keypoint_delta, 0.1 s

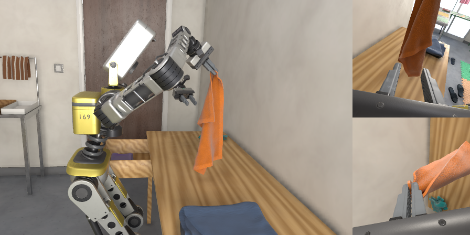R 166 74 1151, 71 64 29, -60 77 -24, 4. L 91 261 1381, 42 37 -83, -89 0 -45, 37. Base. Camera 1363, 1 24 97, 100 -5 0

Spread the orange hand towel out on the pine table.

R500500500497503499503496501 B500500500
